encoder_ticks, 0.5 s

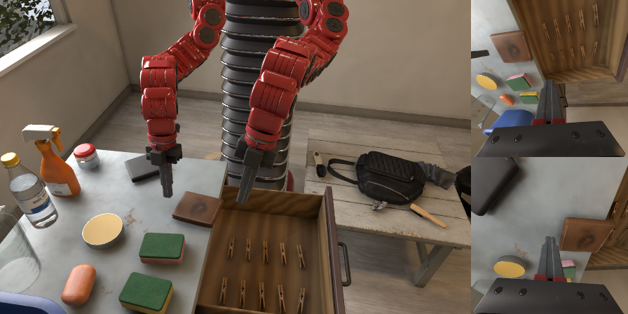R joints -30 12 29 20 49 -35 24, 663 -135 880, 26 4 -96, 8 99 7, 0. L joints 31 21 -27 13 -16 -35 3, 729 77 979, 27 -19 -95, 14 98 -16, 0. Torso joints 717. Camera 1212 160 1524, -74 -15 -66, -20 98 0
1712,2181,2373,2276,2608,1653,2321,0,2396,2287,1742,2197,1867,1647,2077,0,717

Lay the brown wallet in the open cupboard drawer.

1712,2181,2373,2276,2608,1653,2321,0,2226,2224,1773,2241,1701,1653,2042,0,716
